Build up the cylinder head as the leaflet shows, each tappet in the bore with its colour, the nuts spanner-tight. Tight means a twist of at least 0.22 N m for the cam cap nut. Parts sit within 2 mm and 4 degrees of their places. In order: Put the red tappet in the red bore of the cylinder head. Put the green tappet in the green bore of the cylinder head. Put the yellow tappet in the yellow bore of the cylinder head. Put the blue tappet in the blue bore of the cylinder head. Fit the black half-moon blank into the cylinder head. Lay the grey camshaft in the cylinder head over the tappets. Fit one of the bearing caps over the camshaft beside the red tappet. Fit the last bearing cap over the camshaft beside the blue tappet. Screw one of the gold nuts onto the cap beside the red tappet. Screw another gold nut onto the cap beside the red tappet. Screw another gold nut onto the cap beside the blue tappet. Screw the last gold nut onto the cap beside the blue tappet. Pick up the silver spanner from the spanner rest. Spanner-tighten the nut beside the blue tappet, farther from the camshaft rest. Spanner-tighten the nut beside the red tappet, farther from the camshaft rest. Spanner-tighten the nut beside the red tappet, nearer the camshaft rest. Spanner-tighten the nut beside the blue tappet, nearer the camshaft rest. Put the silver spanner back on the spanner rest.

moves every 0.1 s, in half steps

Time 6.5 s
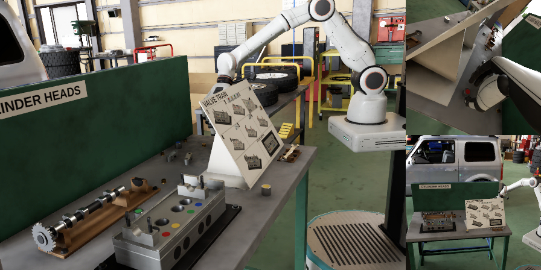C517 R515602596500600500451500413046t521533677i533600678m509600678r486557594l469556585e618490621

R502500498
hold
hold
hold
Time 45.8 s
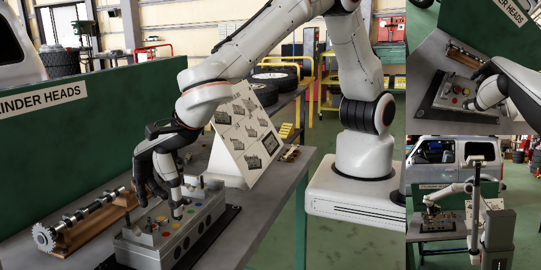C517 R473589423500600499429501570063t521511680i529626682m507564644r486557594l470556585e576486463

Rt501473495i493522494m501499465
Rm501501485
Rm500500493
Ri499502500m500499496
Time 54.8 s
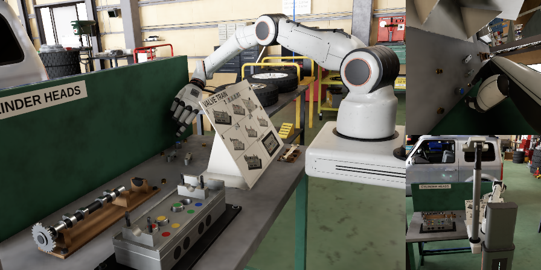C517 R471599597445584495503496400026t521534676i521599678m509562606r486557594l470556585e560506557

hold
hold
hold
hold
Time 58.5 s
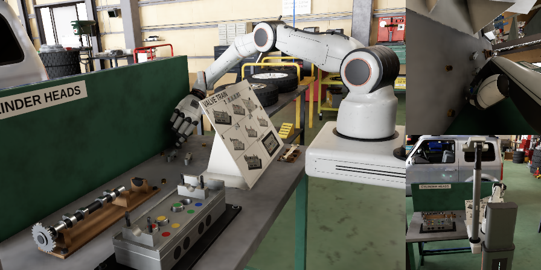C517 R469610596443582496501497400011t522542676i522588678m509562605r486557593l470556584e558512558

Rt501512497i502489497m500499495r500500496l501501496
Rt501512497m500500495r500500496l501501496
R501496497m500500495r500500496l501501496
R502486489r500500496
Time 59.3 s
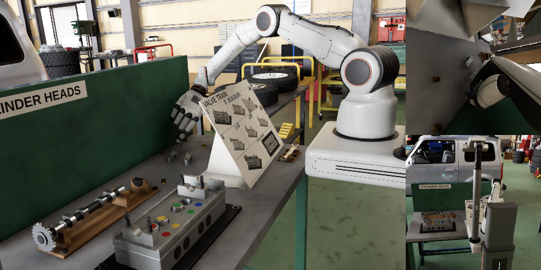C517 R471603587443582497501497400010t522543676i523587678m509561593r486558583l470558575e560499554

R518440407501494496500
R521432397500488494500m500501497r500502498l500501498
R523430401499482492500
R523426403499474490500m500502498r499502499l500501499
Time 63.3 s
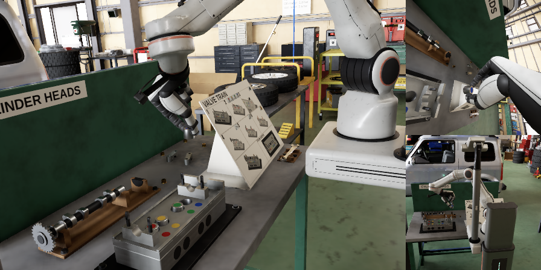C517 R487561468539585535435499576011t522543676i523587678m509564589r486561579l469560572e568460468

R498530416504448499500
R496552410504454499500
R492572410502462499500
R490586429501478502500
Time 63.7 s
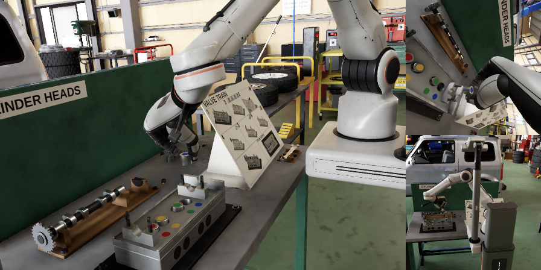C517 R485574449527583549414497551011t522543676i523587678m509564589r486561579l469560572e569463459

R491592450499490503500
R492578471
R495558487
R499528496
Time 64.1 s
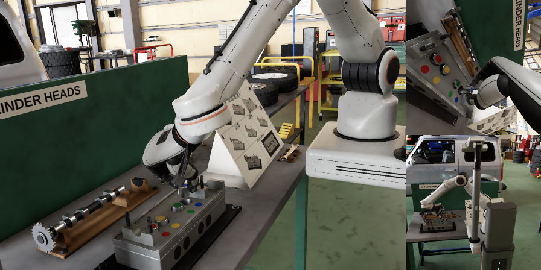C517 R483589444525583550413497549011t522543676i523587678m509564589r486561579l469560572e563471451

hold
R501498502
hold
hold
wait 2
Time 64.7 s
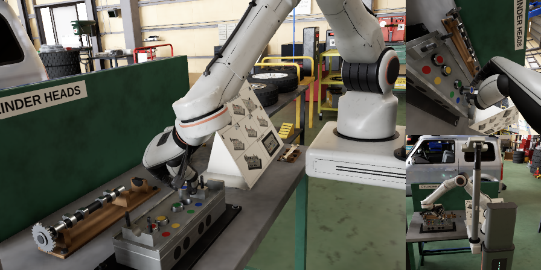C517 R483590443525583549413497550011t522543676i523587678m509564589r486561579l469560572e562472451

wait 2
R503498503
R504498505
hold
R501498502
hold
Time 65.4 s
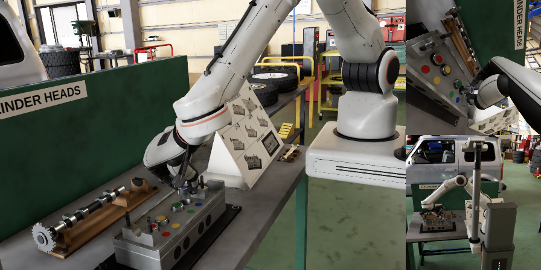C517 R483590444525583549413497550011t522543676i523587678m509564589r486561579l469560572e563471451

R501502502
R503512501502500499500
R504522501504500499500
R502526499
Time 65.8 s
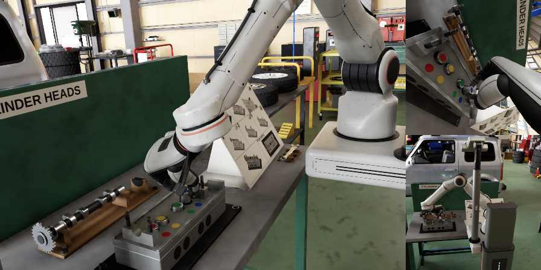C517 R484592444526582550413497550011t522543676i523587678m509564589r486561579l469560572e561473450

R502524499
R503514501
hold
Rt504511498i501489497
hold
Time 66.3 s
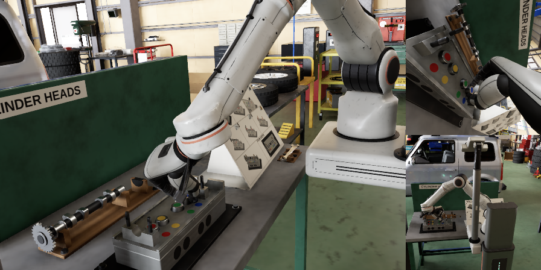C517 R483596444526582551413497550011t521544676i523587678m509564589r486561579l469560572e560475449

hold
Rt502506499i501494499
Rt500500499i501500500
Rt500499500i500501500
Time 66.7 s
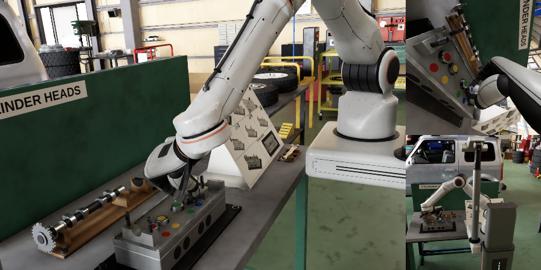C517 R483596444526582551413497550011t521544676i522589679m509564589r486561579l469560572e560475449

Rt500498500
Rt500497500i499502499
Rt501496500i500502499
Rt501495500i500504500
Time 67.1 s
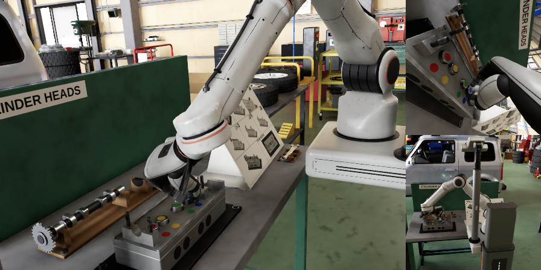C517 R483596444526582551413497550014t520542676i522590678m509564589r486561579l469560572e560475449

Rt501495500i500503500
Rt502495500
Rt502496501
hold
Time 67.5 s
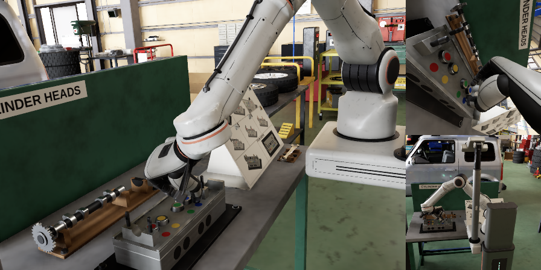C517 R484596444526582551413497549020t520538676i522593678m509564589r486561579l469560572e560475449

Rr501500500l499500500
hold
R503492501
R501476502r499500500l501500500
R501468502t501501500i500501500m500499503r499499502l501500502
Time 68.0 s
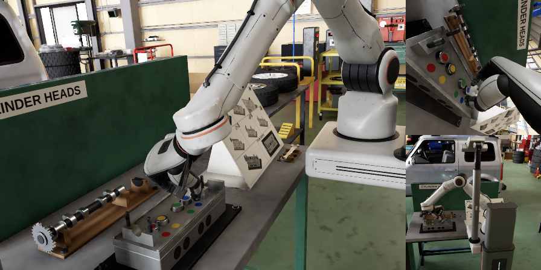C517 R483593444526582551413497549022t522536677i522593678m509564589r486561579l468560572e561474449

R501472502t500502500m500499508r499499505l502497506
R503484501m500499508r500498505l501498504
Ri499500500r500498509l501497507
Rm500500503r500500506l500500505
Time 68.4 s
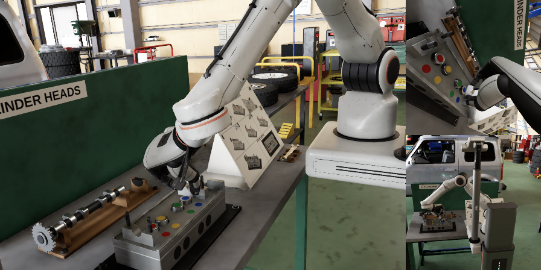C517 R484590444526582550413497550020t522538677i522595678m509562597r486559585l469557577e562472450

Rm500500503r500500505
Rr500500503l501500502
Rt500499500i500502501m499500503
Rt499488502i500516503m499500517l501499501
Rt499469503i502532503m497517552r500499501
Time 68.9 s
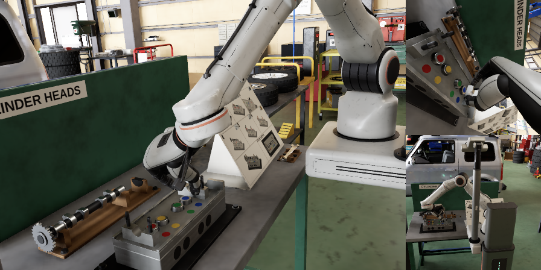C517 R484590444526582551413497550024t521535677i521600679m509561603r486558592l469556582e562472450

Rt500459501i506542500m499559572r500499502l500500501
Rt501460497i509532498m497580559l501500502
Rt501474496i509522496m502563526
Ri507510497m503536503
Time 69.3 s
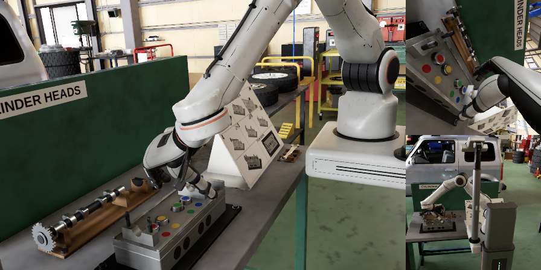C517 R484590444526582551413497550129t522488677i530643679m506634679r486557593l470556584e562472450

Rm503515499l500499501
hold
Rm500503500
hold
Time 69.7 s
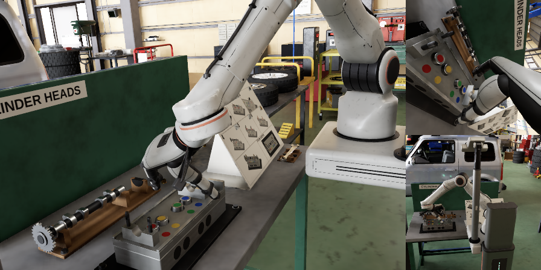C517 R484590444526582551413497550137t522485675i533644679m509649678r486557594l469555585e562472450

hold
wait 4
R496494501500502500500t500509502i500500499m500497500
R492492503498506501500t500514501i500495499m500491500
R489490504496510501500t500517501i500492499m500488500
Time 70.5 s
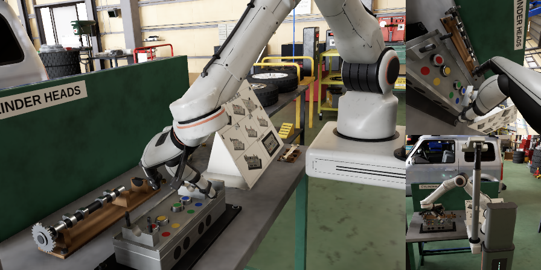C517 R483589444527583550414497551130t522492677i533641679m509646678r486557594l469555585e561473450

R485490505494514502500t499512500m500488500
R480488509493520505500t499512500i500492499m500488500
R477488512493524505500t499514500i500489500m500488500
R475490519493526505500t500514500i500488500m500488500
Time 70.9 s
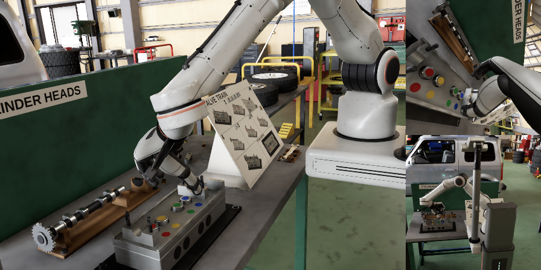C517 R478587445531585542422497563100t521509677i533629678m509630678r486557594l469555585e558475452

R475490526493528505500t500512500i500488500m500488500
R476490529494528506500t500510500i500488500m500488500
R479492531494528506500t500509500i500488500m500488500
R480494534494528506500t500508500i500488500m500488500
